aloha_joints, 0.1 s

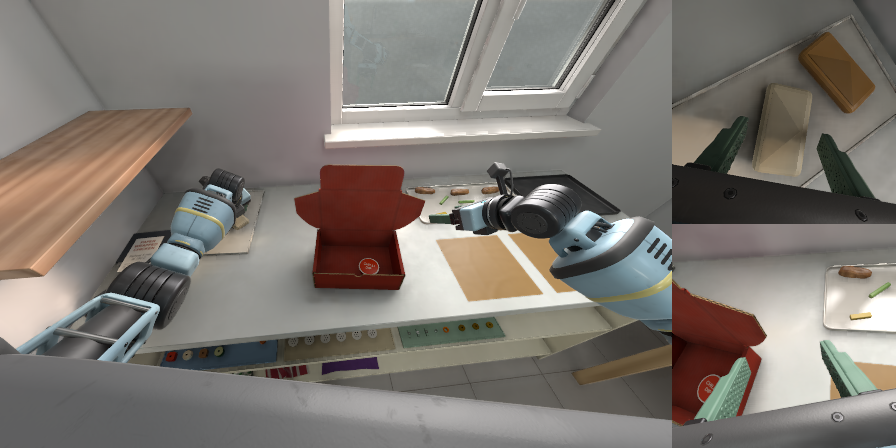R joints 62 53 -46 109 55 -58 18, 578 -241 191, 65 36 -67, 48 -88 -1, 75. L joints 65 18 -21 52 5 -79 60, 670 410 47, 33 35 -88, 81 -58 7, 74. Torso joints 482. Base. Head 5 46. Camera 138 7 585, 69 6 -72, 9 -100 0
[1.138, 0.318, -0.361, 0.910, 0.090, -1.378, 1.054, 0.67, 1.088, 0.918, -0.804, 1.898, 0.968, -1.004, 0.308, 0.68, 0.482, 0.000, 0.000, 0.000, 0.086, 0.803]

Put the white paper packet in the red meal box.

[1.158, 0.297, -0.366, 0.808, 0.079, -1.301, 1.055, 0.41, 1.088, 0.918, -0.804, 1.899, 0.968, -1.004, 0.308, 0.68, 0.482, 0.000, 0.000, 0.000, 0.085, 0.800]
